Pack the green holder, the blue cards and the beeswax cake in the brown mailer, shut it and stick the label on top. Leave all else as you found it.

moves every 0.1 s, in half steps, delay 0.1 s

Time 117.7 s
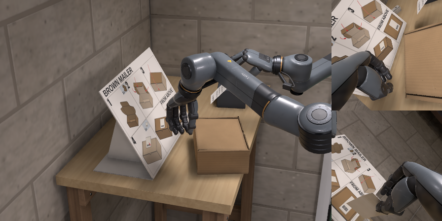C525 R553647627424557531440420497013t517517624i523543621m506550623r487548621e678640666 L515666563510598485553482417002t518460620i524443623m506439623r486437621e584629487

Rt501513497 L500500500t499510503
Rt500507499
R502500499t500506499
hold
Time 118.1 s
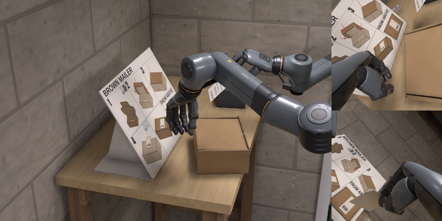C525 R553647627424557531440420497000t518527622i523540621m506543622r487548621e678640666 L515666563510598485553482417015t517469623i525437624m506437625r486437621e584629487

R502498499
hold
hold
R499500498
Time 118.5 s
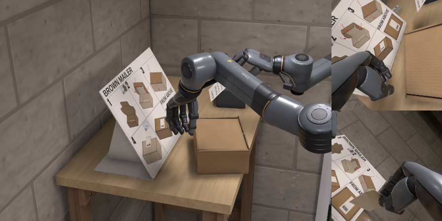C525 R553647627424557531440420497000t517527622i523540621m506543622r487548621e678640666 L515666563510598485553482417016t517469623i525437624m506437625r486437621e584629487

R494502482498500501500
R489502464493502502500
R480504441491502504500e450552479
R474504423488502505500e434564466
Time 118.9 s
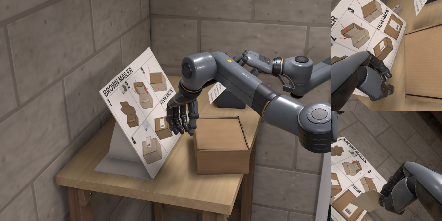C525 R551648620423557529441419502000t517527622i523540621m506543622r487548621e672647663 L515666563509598485553482417016t517469623i525437624m506437625r486437621e584629487

R473504414486502505500i500497499e429570455
R475504415487502503500e431564447
R476504417488502505500t501505499e434556444
R477506420488502505500e438548443
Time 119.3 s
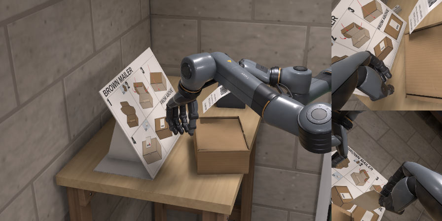C525 R545649601422557525444418510000t517527622i523540621m506543622r487548621e657661652 L515666563510598485553482417016t517469623i525437624m506437625r486437621e584629487

R484508434
R491508448496500501500
R497512464
R501518473
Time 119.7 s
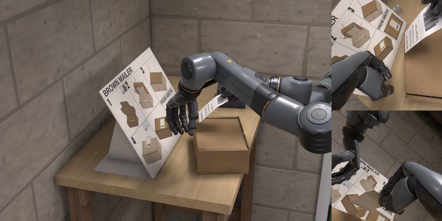C525 R543651589421557524445418514000t518527622i523540621m506543622r487548621e649667643 L515666562510598485553482417016t517469623i525437624m506437625r486437621e584629487

R504526485
R505532495
R509536498
R513534499e515500506
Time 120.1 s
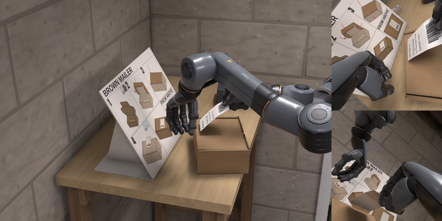C525 R544658587421557524445418514000t518527622i523540621m506543622r487548621e651669641 L515666563510598485553482417016t517469623i525437624m506437625r486437621e584629487

R516532500e516498508
R518532501
R516534500
R515532500
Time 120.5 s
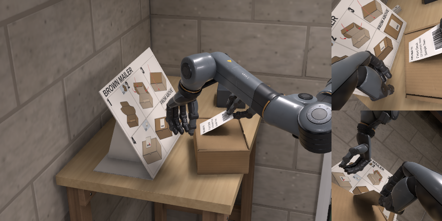C525 R548665587421557524445418514000t518527622i523540621m506543622r487548621e655669643 L515666563510598485553482417016t517469623i525437624m506437625r486437621e584629487

R510528501
R508520500
R504510499
hold
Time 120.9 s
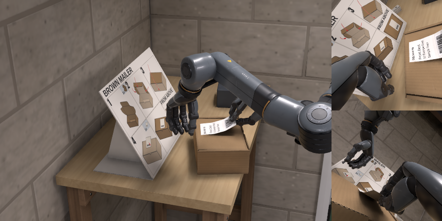C525 R549669587421557524445418514000t518527622i523540621m506543622r487548621e657669643 L515666563510598485553482417016t517469623i525437624m506437625r486437621e584629487

hold
L514502516500496500500
L531504533500494500500
L545506549500492500500
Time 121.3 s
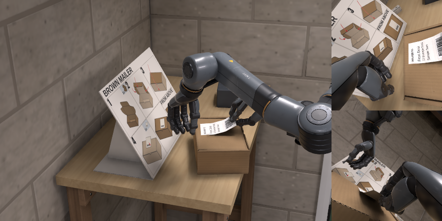C525 R549669587421557524445418514000t518527622i523540621m506543622r487548621e657669643 L518666566510598485555482419016t517469623i525437624m506437625r486437621e585630488

L552506555500492500500
L555508560500490500500
Ri500497498 L551508557500490500500
L541512550500494500500
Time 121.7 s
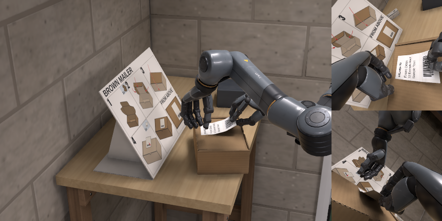C525 R549669587421557524445418514000t518527622i523540621m506543622r487548621e657669643 L529668578511598486561482423016t517469623i525437624m506437625r486437621e586634492

L527518540
L515522531500498500500
L509522523
L505520512
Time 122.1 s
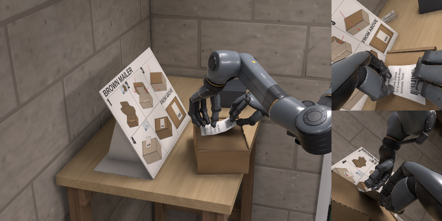C525 R549669587421557524445418514000t518527622i523540621m506543622r487548621e657669643 L533672586511598485562482424016t517469623i525437624m506437625r486437621e587635496

L503518505
L500516500
L501514498
L501514498
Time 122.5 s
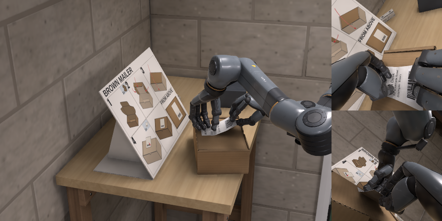C525 R549669587421557524445418514000t518527622i523540621m506543622r487548621e657669643 L533675586511598486562482424015t517469623i525438624m506437625r486437621e587637497

L501514498
hold
Rt501503499i500497499 Li500498501
Rt500501500i500499500 Li500497501
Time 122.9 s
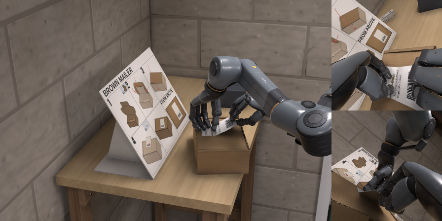C525 R550669587421557524445418514000t518527622i523540621m506543622r487548621e657669643 L533675587510599486562483424014t517469623i525439624m506439624r486437621e587637497

Rt500499500i500501500m500501500r500501500 Lm500498501
Rt500499500i500502500m500502500r500502500 Li500496502m500497501
Rt500498500i500506501m500503500r500503500
Rt500497500i500503500m500503500r500503500 Li500495502
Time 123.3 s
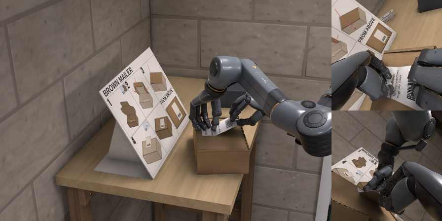C525 R550669587421557524445418514001t518526622i523542621m506545622r487549621e657669643 L533675587510599487562483424014t517469623i525439624m506438624r486437621e587637497

Rt500494500i501509501m500508501r499507500
Rt500494501i501516503m500514502r499511500 Lm500498501
Rt500495501i501517503m500515502 Li501494501
Rt499497501i501512502m500511501r499509500
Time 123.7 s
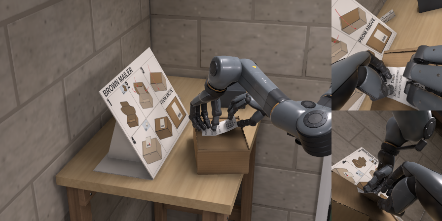C525 R550669587421556524445417514022t517519623i524557624m506558624r486560621e657669643 L533675587510599487562483424015t517469623i525439624m506437624r486437621e587637497

R500502500i501506501 Li501493501
R504502501m500503500 Lm500498501
R508502500t500501500i500502500 Li501493502
R515500500i500501500
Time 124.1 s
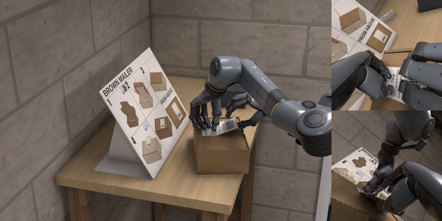C525 R550669587421557524445418514029t517519624i525563624m506564624r486565621e658669643 L533675587510599486562483423015t517469623i525439624m506437624r486437621e587637497

R521500499t499501500 L499514496i501492502
R523498500
R523498500 Li501490503
R527498499t498500499 Lm500496502
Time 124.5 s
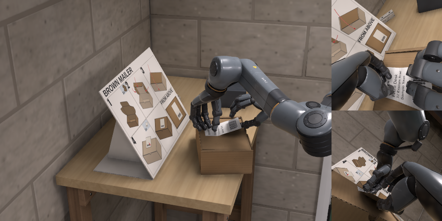C525 R554670587421556524445417514028t517520624i525564624m506564624r486565621e661669644 L533675587511599487562483423014t517469623i525440624m506438624r486437621e587637497

R531498500t499501500e518494511 Li501489503
R529500501t500503500e518494511 Lm500496502
R529498501t500504500e518496509 Li501489502
R525500500t500504500e519496507
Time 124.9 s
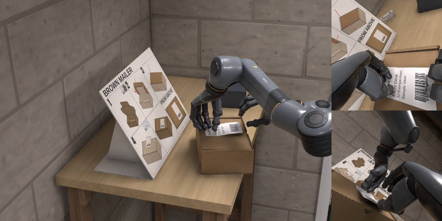C525 R562669587421556524445417514026t517522624i525564624m506564624r486565621e665668646 L534675586510599487562483423015t517469623i525439624m506437624r486437621e587637497

R518500501t500505500
R508500502t500505500 Li501488502
R499502502t500504500
hold
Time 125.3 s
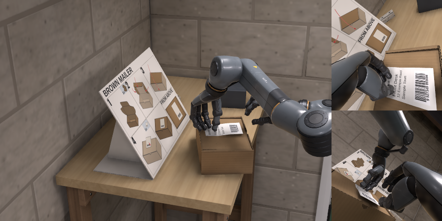C525 R565668587421556524445417514020t517528624i525564624m506564624r486565621e667668646 L534675586510599486562483423015t517469623i525438624m506437625r486437621e587637497

R496502501498500499500 Li501488503
hold
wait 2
Li501488502
R495504503
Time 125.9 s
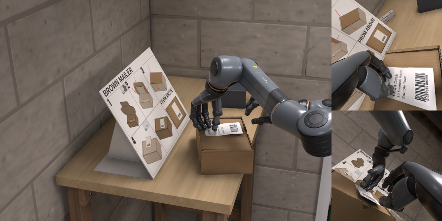C525 R565668587421557523445418514019t517529624i525564624m506564624r486565621e667668646 L534675586510599487562483423016t517469623i525438625m506437625r486437621e587637496

R493504504 Li501487502
R493504504
hold
Lm500497501
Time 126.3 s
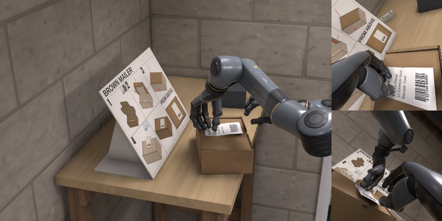C525 R564669587421557523445418514019t517529624i525564624m506564624r486565621e667668646 L534675586510599487562483423016t517469623i525438625m506437625r486437621e587637496

hold
R498502499 L496514499
R506506493 L496506499
R512510485 L496496499i501487502
R516520477500494500500 L496482499
R516530469500488500500 L496472499i501493501m500502499
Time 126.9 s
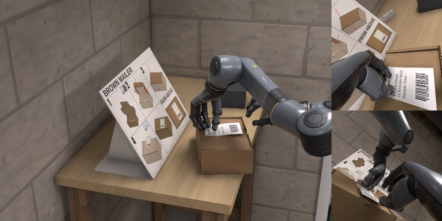C525 R566670585421557523445418514019t517529624i525564624m506564624r486565621e668669645 L533674586511598486562482424021t517469623i526429626m506434626r486437621e587636497

R513538466498482499500 L496470501i500505499e494480500
R511542464498478499500 L491480502i499510498e493478504
R510544463498478499500 L483488502i499510498e495484511
R507544465498478499500 L479496503i499506499m500501500
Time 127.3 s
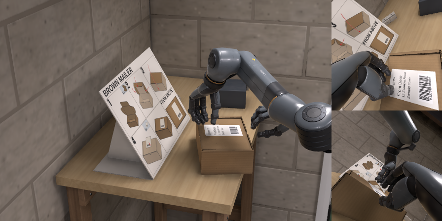C525 R569679577419557512444418507019t517529624i525564624m506564624r486565621e669668647 L532669586511598486562482424019t517470623i525433625m506436625r486437621e586632498

R505542464498478499500 L477498502
R502538468498480499500 L479498503
R494524474 L481496503
R484510483501496498500e479504494 L479496503
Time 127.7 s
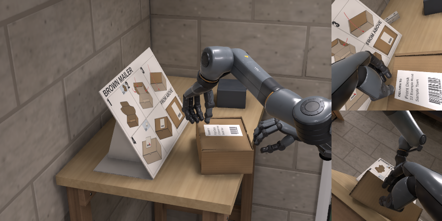C525 R570687570418557499443418500019t517529624i525564624m506564624r486565621e667668647 L527668587511598486562482424016t517470623i525437625m506437625r486437621e586630501

R475504492501500498500 L481498501
R474502497500504500500 L485500500
R474500497500506500500 L493500502
R473498499500506500500
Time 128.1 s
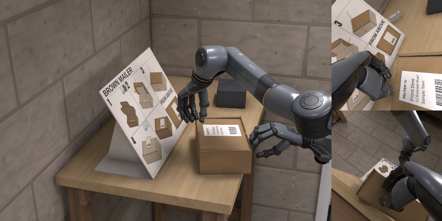C525 R565688568418557500443418501019t517529624i525564624m506564624r486565621e663669644 L523668587511598486562482424016t517470623i525437625m506437625r486437621e586628504

R473500499500506500500 L500500500
R471500499500506500500
R471500499500506500500
R473500499500506500500m500501501
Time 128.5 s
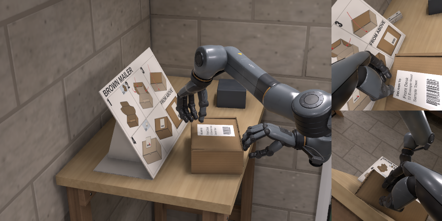C525 R559688568418557504443418503019t517529624i525564624m506564624r486565621e659672640 L523668587511598486562482424016t517470623i525437625m506437625r486437621e586628504

R473500499500508500500
R473500499500508500500
R477500500500506500500
R482500499500504500500
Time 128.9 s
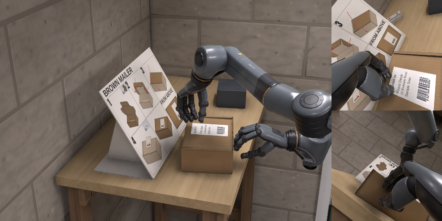C525 R553688568418557508443418506019t517529624i525564624m506565625r486565621e656674636 L523668587511598486562482424016t517470623i525437625m506437625r486437621e586628504

hold
hold
hold
R500500500
hold
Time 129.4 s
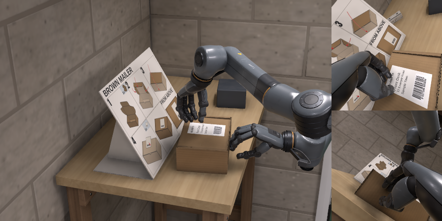C525 R551688568419557509443418507019t517529624i525564624m506565625r486565621e656674635 L523668587511598486562482424016t517470623i525437625m506437625r486437621e586628504

R502498499
Rm500500499
R502498499
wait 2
R524500496 L503502503499488498500t500502500i500498500m500498500r500498500
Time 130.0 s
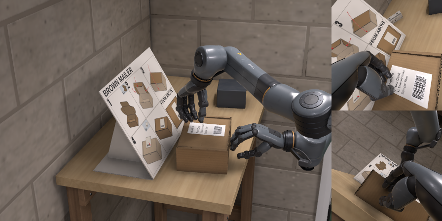C525 R552688568419557509443418507019t517529624i525564624m506565624r486565621e656674635 L523668587511598486562482424016t517470623i525437625m506437625r486437621e586628504

R547494496e524498512 L509504506498476493500t500508500i501492500m500492500r499492500
R556478508500498500500 L514502510496470493500t500513500i501487500m500487500r499489500
R549458525498496499500 L513502512494468492500t500513500i501487500m500487500r499489500
R530450545499494498500 L512504511494466490500i501492500r499492500
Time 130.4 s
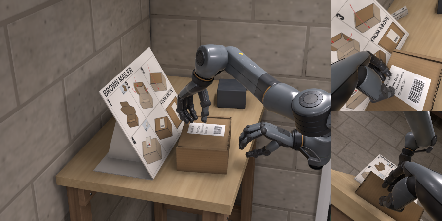C525 R561684568419557508443418506019t517529624i525564624m506565624r486565621e662672641 L525669589518597486573477436035t517479624i526427625m506427625r485428621e586628507

R511450561499494496500t500497500i500504500m500503500r500503500 L512506509494468490500
R500460570499494496500t500491500i501509500m500509500r499509500e520440565 L512504509494470492500
R495472575500496494500t500486500i501514500m500514500r499512500e521434563 L511506507494472492500r500499500
R492482579500498494500t500483500i502517500m500517500r499513500e521432555 L509516504497482495500
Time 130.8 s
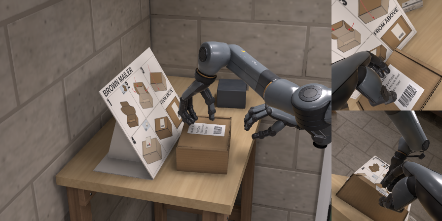C525 R563675582420560504440420504030t517523624i526570625m506570624r485570621e667660654 L528670591528595487584469456047t517485623i526422625m506422625r485422621e588627513

R491484582502498494500t500482500i502517500m500517500r499516500 L508524502
R495480581502498494500t500482500i502518500m500517500r498518500 L505528497
R501470577499496496500t500487500m500513500r499515500 L501524498
R508462572499496498500r499509500 L501518496505498497500
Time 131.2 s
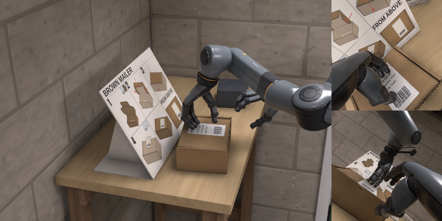C525 R562670599423564502436423503074t516502624i528592625m506592624r483591621e673642665 L529674592530595489586468461046t517485623i526423624m506422625r485422621e588629513

R509458568498496499500e524386533 L502516494512496493500
R504456563e516382525 L500514494515494489500
R500458556501500502500e507390514 L499510496513494489500i500497501m500497501
R495468544e502418507 L501498496509496490500
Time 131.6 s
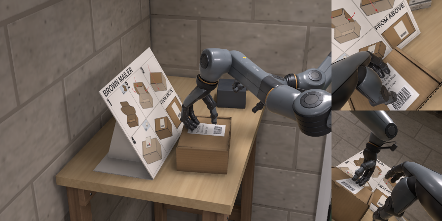C525 R564661613423564499436423502083t516497624i528596625m506597624r483596621e677617671 L529674591532595498587470461045t517485623i526423625m506424624r485423621e588632509

R493478533502504501500 L507482496i500498500m500496501r500498501
R494488521 L535478493
L561484489i500501500m500501500
R502498501502502501500 L549504488i500501500
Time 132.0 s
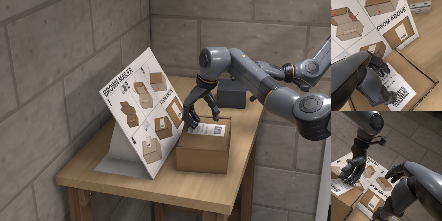C525 R562657619423564501436423502083t516497624i528596625m506597624r483596621e677609671 L534671590535593501586468461048t517485623i527420625m506420625r485421621e588635503

L522520493e500512484
L506528500
R498502501 L499526502498502499500
L501520502493504502500r500499500
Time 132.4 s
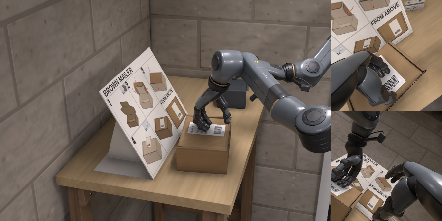C525 R563656619423563502437423502083t516497624i528596625m506597624r483596621e677610671 L538674589535594501587468461046t517485623i526421625m506423624r485423621e588637501

L504518501487504503500m500497501
L504518501483506504500r500496500
L504514501483506504500m500496501r500498500
L504500499
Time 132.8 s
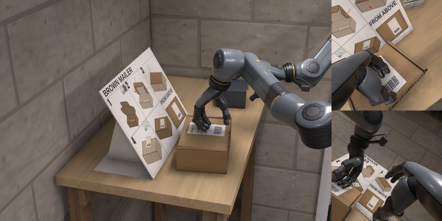C525 R563656619423563502437423502083t516497624i528596625m506597624r483596621e677610671 L538674590530595492587470461046t517485623i526422624m506423624r485421621e588634504

L509486496495502497500r500501500
L534480490m500498500
L557482488m500501500
R502498499 L550502490
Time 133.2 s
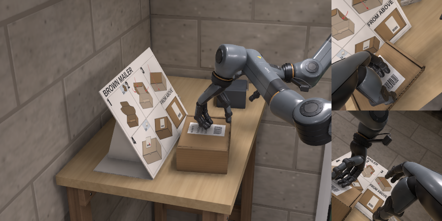C525 R562657619423563502437423502083t516497624i528596625m506597624r483596621e677610671 L543671589530595488586468461048t517485623i526421625m506420625r485421621e588636501

L524520496
L504528499
L500526500
L501518498505498495500
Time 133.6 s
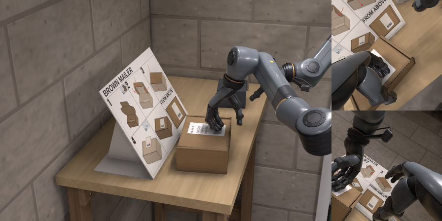C525 R563656619423563502437423502083t516497624i528596625m506597624r483596621e677610671 L548674588530595489586468461046t517485623i526424624m506423625r485421621e589639500

L502516494512496493500
L502516494515494489500
L501514496513494489500i500496501m500497501
hold
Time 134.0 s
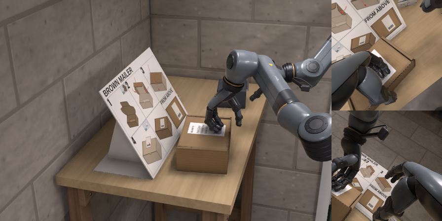C525 R563656619423563502437423502083t516497624i528596625m506597624r483596621e677610671 L547674588532595499587470460045t517485623i526423625m506424624r485422620e590642496

L502516499502498494500i500497500m500496501
Li500497500r500498501
Lm500495502r500498502
Li500497500r500497502
Lm500494502
R496502501
